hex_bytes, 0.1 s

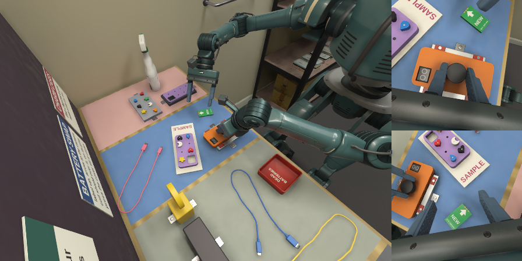R -20 493 538, -20 82 -54, -93 1 36, 76. L 66 536 432, -34 83 45, 80 1 60, 32. Base. Camera 584, -5 78 62, 100 7 0

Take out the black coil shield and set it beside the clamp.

8008008008008008004F780F80A7EA800800800FFF800800800
